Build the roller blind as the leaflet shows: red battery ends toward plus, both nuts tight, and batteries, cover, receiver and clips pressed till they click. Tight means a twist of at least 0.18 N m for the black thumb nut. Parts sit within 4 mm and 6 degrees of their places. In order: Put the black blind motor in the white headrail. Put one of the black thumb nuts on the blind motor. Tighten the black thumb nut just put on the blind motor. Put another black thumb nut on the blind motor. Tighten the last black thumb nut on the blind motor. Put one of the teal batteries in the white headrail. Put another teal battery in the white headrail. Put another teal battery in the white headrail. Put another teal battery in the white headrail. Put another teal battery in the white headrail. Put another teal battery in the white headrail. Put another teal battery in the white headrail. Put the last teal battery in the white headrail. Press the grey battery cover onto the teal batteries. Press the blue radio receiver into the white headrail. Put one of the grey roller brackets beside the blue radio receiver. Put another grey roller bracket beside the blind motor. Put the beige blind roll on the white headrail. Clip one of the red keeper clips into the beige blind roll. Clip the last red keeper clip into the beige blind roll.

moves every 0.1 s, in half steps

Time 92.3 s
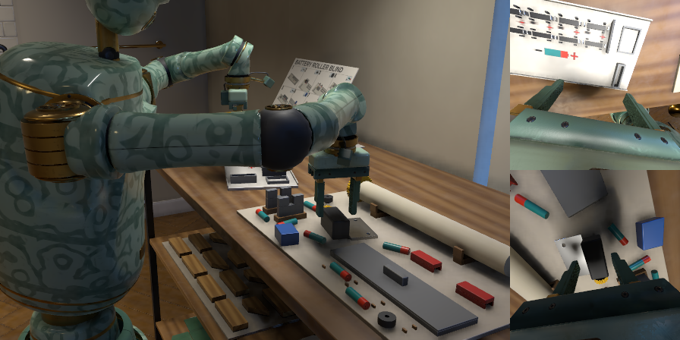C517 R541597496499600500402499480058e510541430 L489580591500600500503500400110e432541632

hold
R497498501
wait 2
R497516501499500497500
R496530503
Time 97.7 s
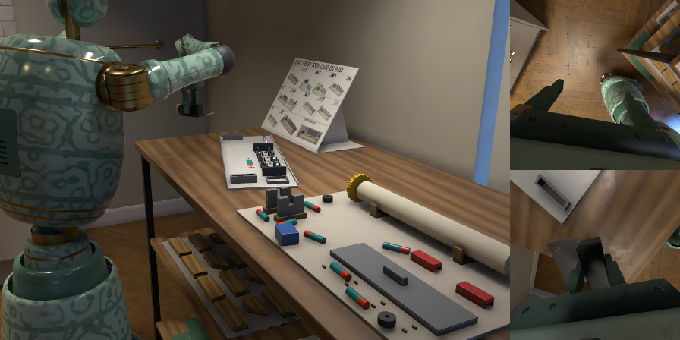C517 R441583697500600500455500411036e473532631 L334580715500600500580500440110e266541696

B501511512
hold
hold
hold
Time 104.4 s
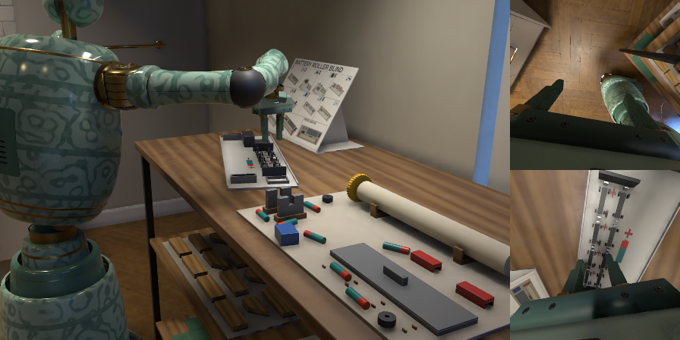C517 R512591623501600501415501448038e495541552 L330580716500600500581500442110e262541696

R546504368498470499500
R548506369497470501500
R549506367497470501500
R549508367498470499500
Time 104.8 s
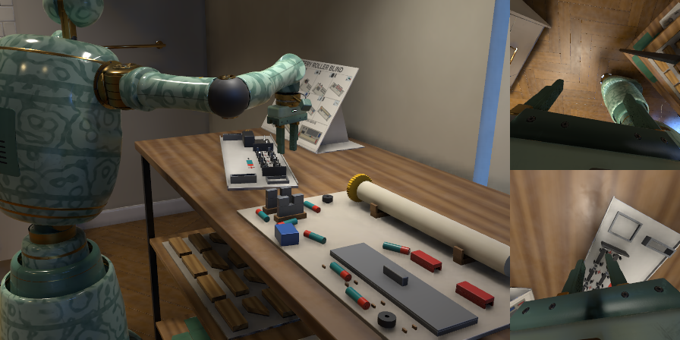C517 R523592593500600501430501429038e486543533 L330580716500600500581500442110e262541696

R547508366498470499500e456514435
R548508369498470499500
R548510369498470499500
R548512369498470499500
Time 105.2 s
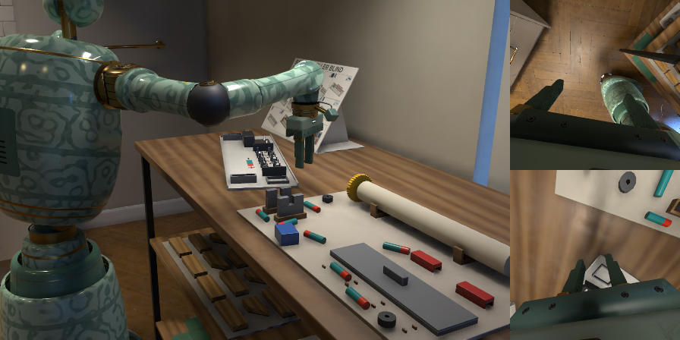C517 R533594566500600501447501415038e477545521 L330580716500600500581500442110e262541696

R547514371498470499500
R543514382498472499500e485500485
R537514397498476499500e490502493
R529512425498482499500e495500497
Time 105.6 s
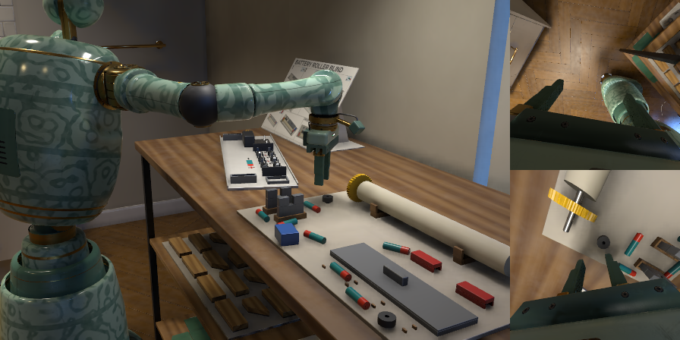C517 R541597543500600501464501407038e473545517 L330580716500600500581500442110e262542696

R519512449498488499500
R512508470
R505506487498498499500
hold
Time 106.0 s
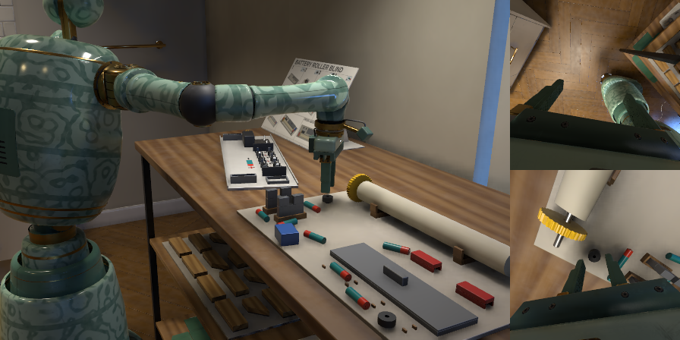C517 R543599538500600500468500405038e473544517 L330580716500600500581500442110e262542696

hold
hold
hold
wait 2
R501518498
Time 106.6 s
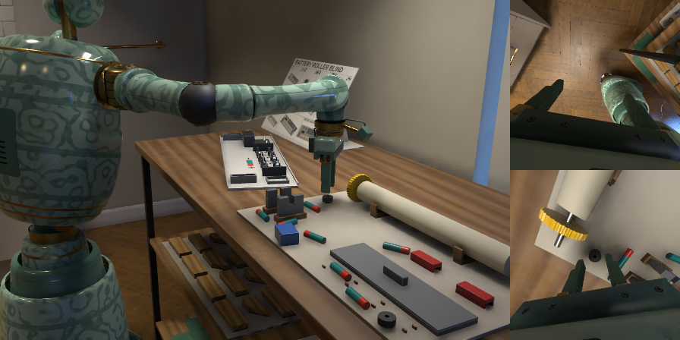C517 R544599538501600500468500405038e473544518 L330580716500600500581500442110e262542696

R501536498
R500540500
R499530502
R497516501
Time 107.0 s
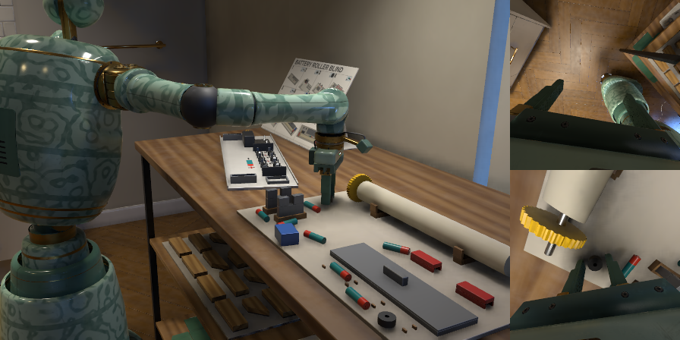C517 R544606538500600500468500405038e474546518 L330580716500600500581500442110e262542696

R498504499
hold
R500498500500502500476
hold
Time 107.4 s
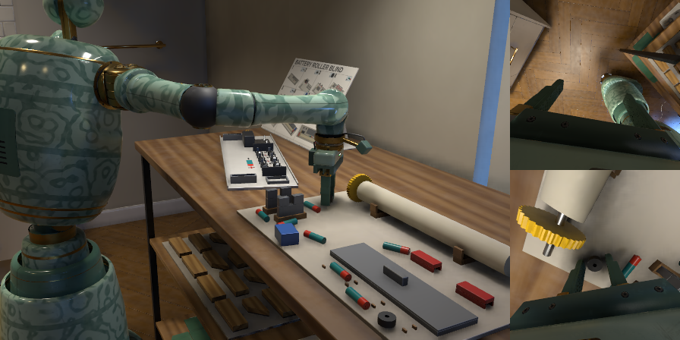C517 R544606538500600500467500406038e474546518 L330580716500600500581500442110e262542696

R500500500500500500500
hold
hold
hold
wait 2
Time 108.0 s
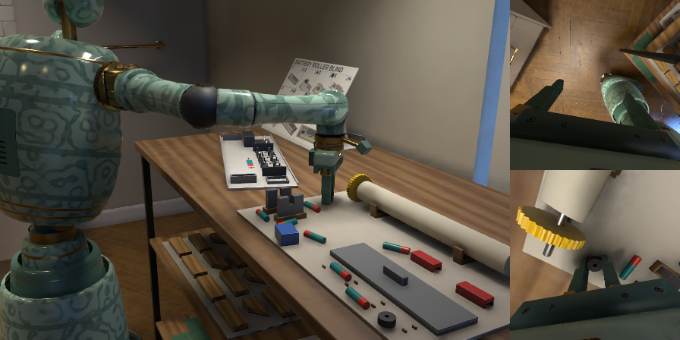C517 R544607538500600500467500406024e474546518 L330580716500600500581500442110e262542696

R497482510500492500500
R494468524500482500500
R487468550500462500500
R480476575500440500500e508498507
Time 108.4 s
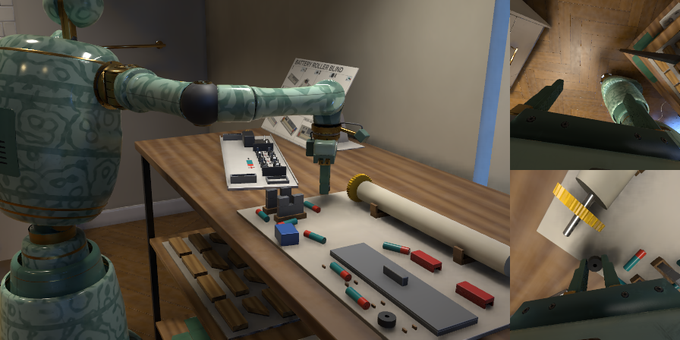C517 R542601546501600500487500401024e474544518 L330580716500600500581500442110e262542696

R473480604500420500500e516498516
R470482623500406500500e525496525
R465486631500400500500e532496533
R466488634502398501500e538496543
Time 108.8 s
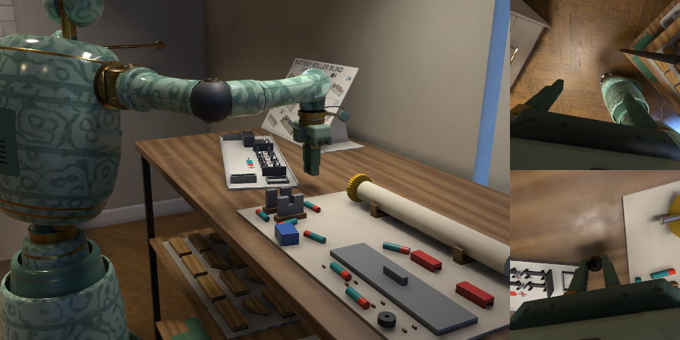C517 R535598571501600500552499415024e478544522 L330580716500600500581500442110e262541696

R466490634501396503500
R466494634501398503500
R465494636500398500500
R463494635500396500500
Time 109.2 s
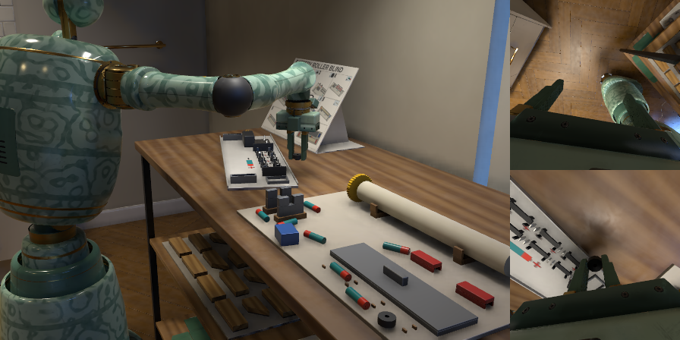C517 R528597599501600500596499473024e488543535 L330580716500600500581500442110e262541696

R464494633502396501500
R467496632502398501500
R469498633502398501500e533494602
R466498634501396498500
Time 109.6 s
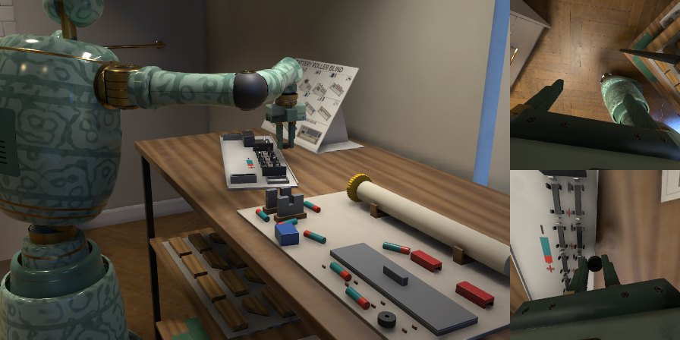C517 R521596627500600500589500546024e497543556 L330580716500600500581500442110e262541696

R466496634501396498500
R464498633500398500500
R466500634502398501500
R466504634502398501500
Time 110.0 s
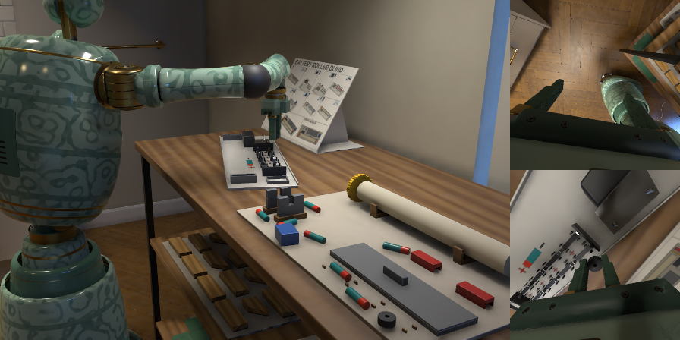C517 R514596656500600500533500594024e499541581 L330580716500600500581500442110e262542696

R468504631503400499500
R470506623501404498500
R473506604501418498500
R479508584503434499500
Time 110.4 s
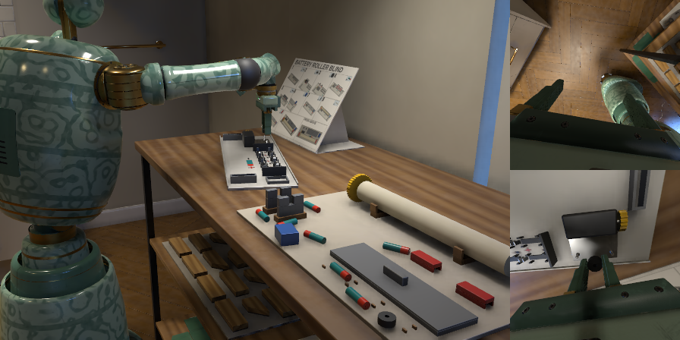C517 R508598680500600500470500595024e493540607 L330580716500600500581500442110e262542696

R487510557503456499500
R495510531501474498500
R498506512
hold
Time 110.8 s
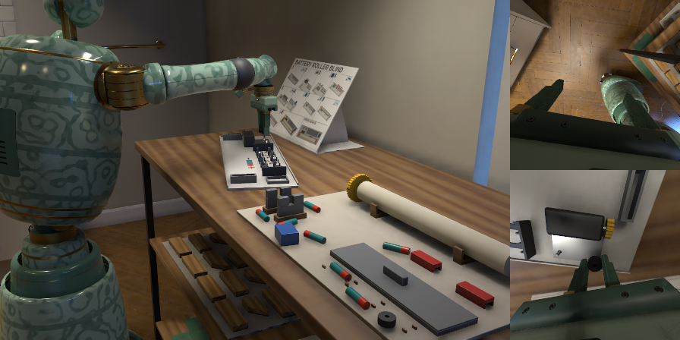C517 R506600686501600500454500589024e488540615 L330580716500600500581500442110e262542696

R501500498502500501500
hold
hold
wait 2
R501500498
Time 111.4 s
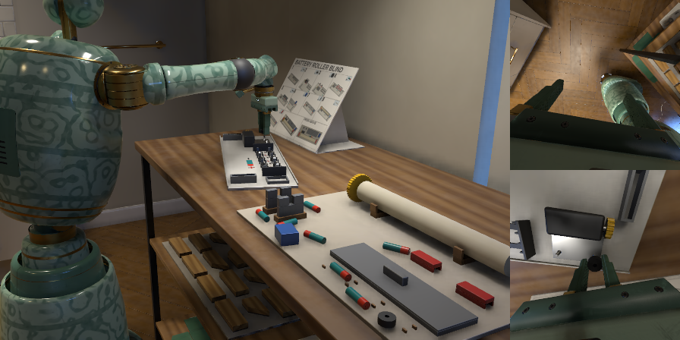C517 R506600686500600501454499589024e489541615 L330580716500600500581500442110e262542696

R503502499
R501504498
R501506498
R501504498
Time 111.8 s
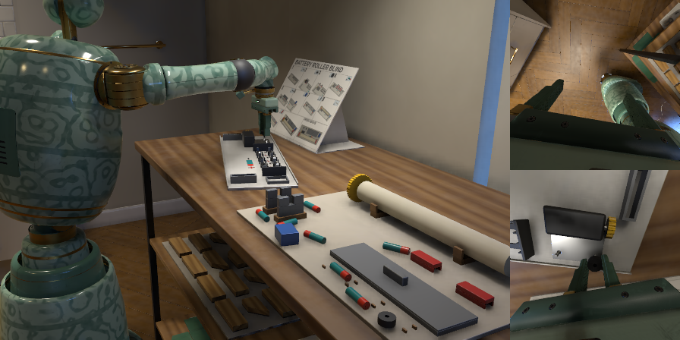C517 R507601686500600501454499589024e489541615 L330580716500600500581500442110e262542696

R500504500
R498502499
R496504498
R498504499
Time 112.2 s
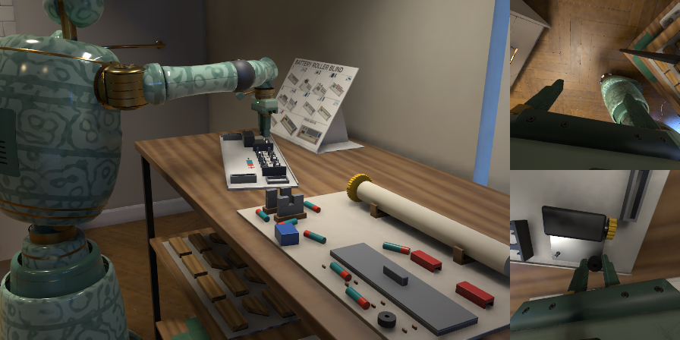C517 R507602686500600501454499589024e489542615 L330580716500600500581500442110e262542696

R500504500
R500506500
R498508499
R499510497
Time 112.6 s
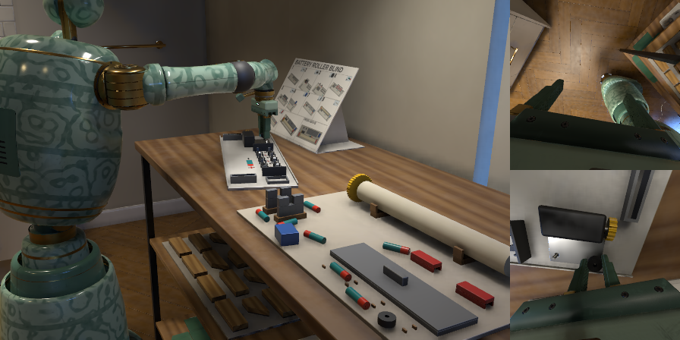C517 R507603686500600501454499589024e489542615 L330580716500600500581500442110e262542696

R501510498498508499500
R501506498500546500500
R501504498500588500500
R501504498500612500500
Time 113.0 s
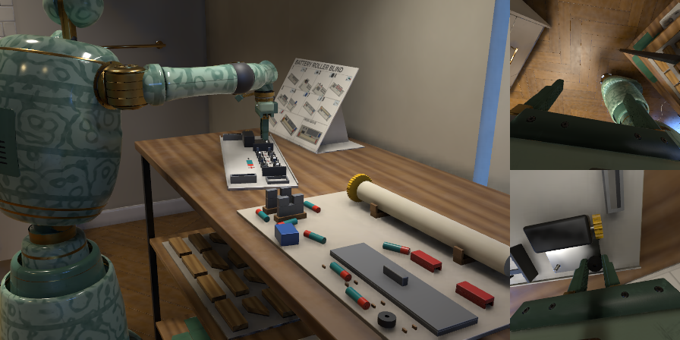C517 R507604686501600501493500600024e488543615 L329580716500600500581500442110e262542696

R501504498500618500500
R501504498500618500500
R501504498500618500500
R501502498502618501500
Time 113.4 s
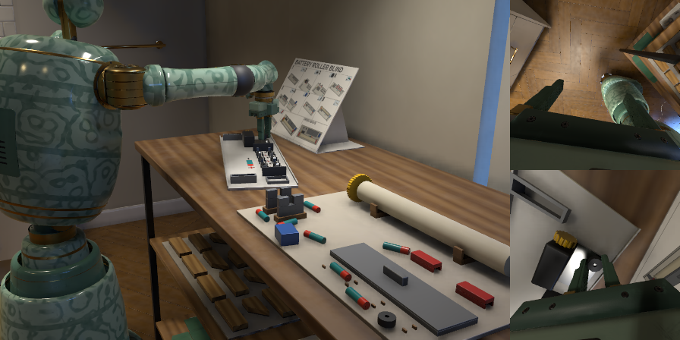C517 R507604686501600500570499571024e488545615 L329580716500600500581500442110e262542696

R501502498502618501500
R501502498500618500500e497518501
R501502498500618500500
R501502498500618500500
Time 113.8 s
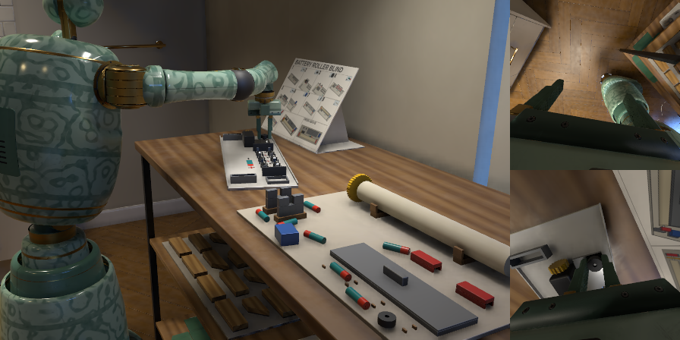C517 R507604686500600501600500495024e488548615 L330580716500600500581500442110e262541696

R501502498500618500500
R501502498500616500500
R501502498500616500500
R501502498500618500500
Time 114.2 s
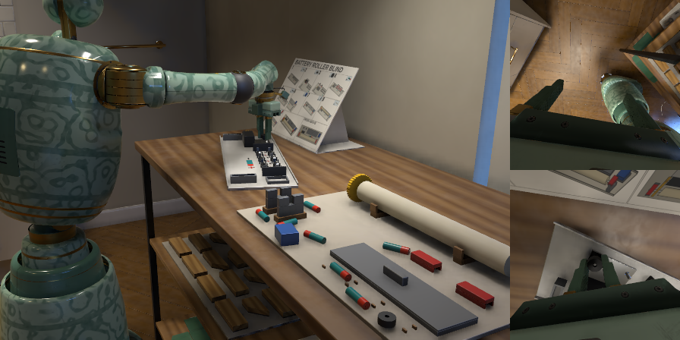C517 R507604686500600500563500423024e488550615 L330580716500600500581500442110e262541696

R501502498500618500500
R501502498500616500500
R501502498500618500500
R501502498500618500500
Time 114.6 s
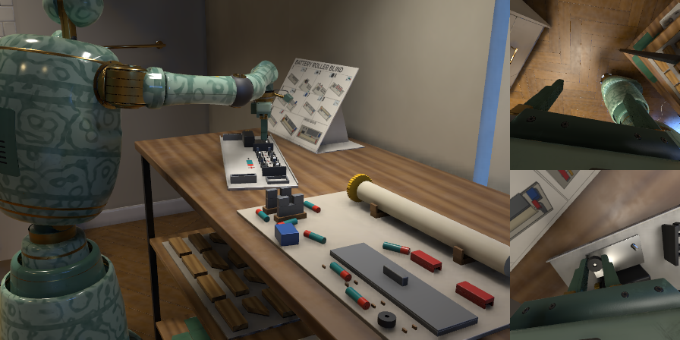C517 R507604686500600500484500401024e487552616 L330580716500600500581500442110e262541696

R501502498500616500500
R501502498501616498500e501504498
R501502498501618498500
R501500498500618500500e501500498
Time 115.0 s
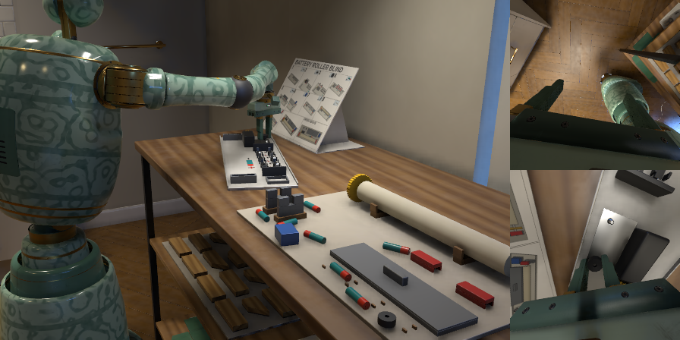C517 R507604686500600500416500446024e487554616 L330580716500600500581500442110e262541696

R501500498502616501500
R501500498502616501500e501498498
R501500498500616500500
R501500498500616500500
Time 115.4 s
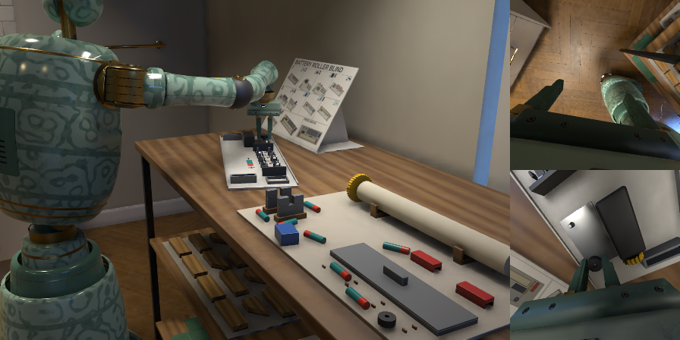C517 R507604686500600501403500526024e487554616 L330580716500600500581500442110e262541696

R501500498500608500500
R501500498500570500500
R501500498500528500500
hold
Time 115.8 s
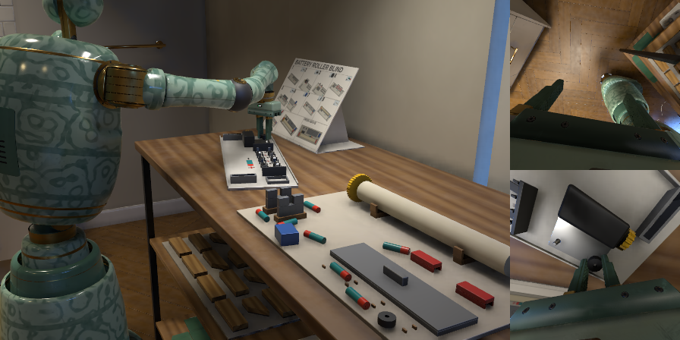C517 R507604686500600501422500563024e487555616 L330580716500600500581500442110e262541696

hold
R501500498500452500510
R501500498500406500509
R500498500500384500500
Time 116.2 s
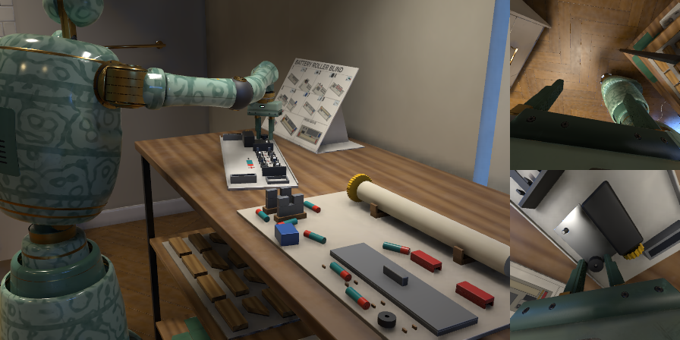C517 R507605686500600501403500525033e487554616 L330580716500600500581500442110e262541696

R498498499500382500500
R498498499500382500500
R498498499500382500500
R500498500500382500500
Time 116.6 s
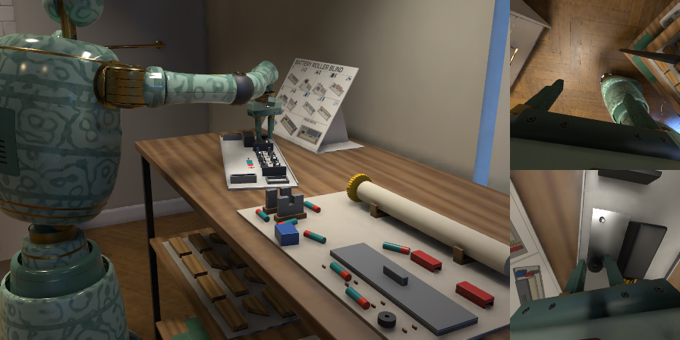C517 R507604686500600500418500443033e488551615 L330580716500600500581500442110e262541696

R500498500500382500500
R500500500500384500500
R500498500500384500500
R499498497500382500500
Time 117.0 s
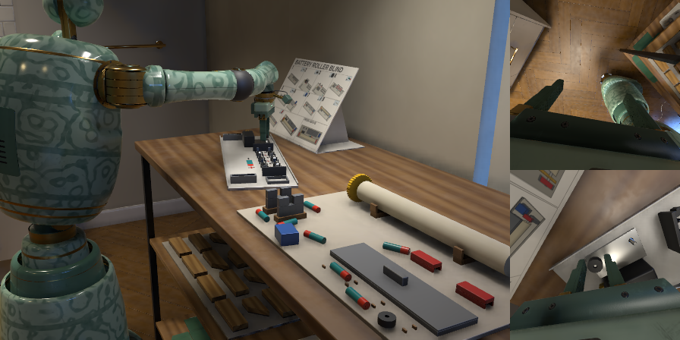C517 R507605686500600500488500401033e488548616 L330580716500600500581500442110e262541696

R498498499500382500500
R498498499500382500500
R500498500500382500500
R501498498500382500500
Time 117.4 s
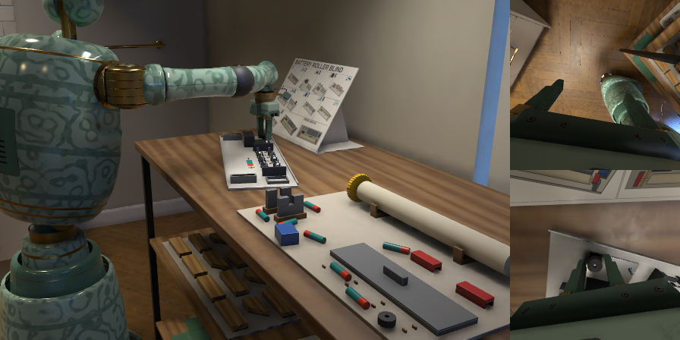C517 R507604686500600500567500426033e488545616 L330580716500600500581500442110e262541696

R501500498500384500500
R500498500502384501500
R500498500502382501500
R498498499500382500500
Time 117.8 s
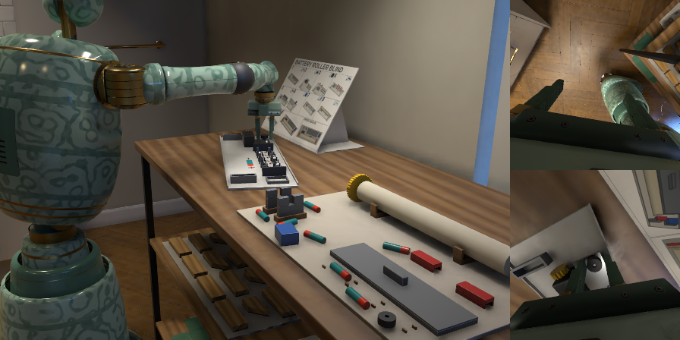C517 R507604686500600501600500501033e488543615 L330580716500600500581500442110e262541696

R498498499500382500500
R500498500500382500500
R501498498500382500500
R498500499500384500500
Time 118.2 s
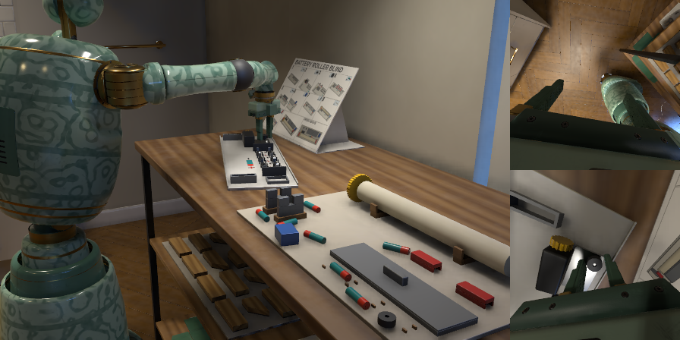C517 R507604686500600500565500576033e488541616 L330580716500600500581500442110e262541696

R498500499500384500500
R500498500500382500500
R500498500500382500500e500500500
R498498499500382500500
